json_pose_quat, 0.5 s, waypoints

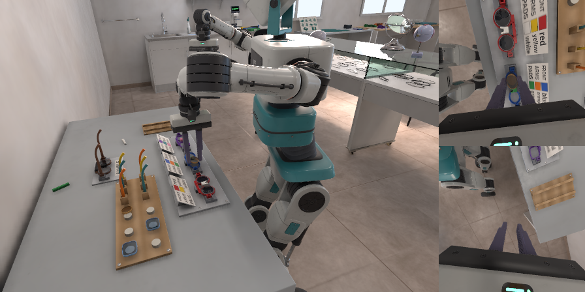R 319 -369 220, 0 0 -100, 97 -23 0, 28. L 376 113 50, 0 1 -100, 96 28 0, 30. Base. Camera 318 915 534, -4 -88 -48, -100 6 -3
{"right": {"position": [0.319, -0.369, 0.220], "rotation": [0.003, -0.783, -0.622, 0.000], "gripper": 0.028}, "left": {"position": [0.376, 0.113, 0.050], "rotation": [0.002, -0.602, -0.799, -0.002], "gripper": 0.030}, "base": [0.000, 0.000, 0.000]}

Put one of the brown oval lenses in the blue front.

{"right": {"rotation": [0.003, -0.783, -0.622, 0.001]}, "left": {"position": [0.375, 0.113, 0.037], "rotation": [-0.002, -0.612, -0.791, 0.000], "gripper": 0.029}}
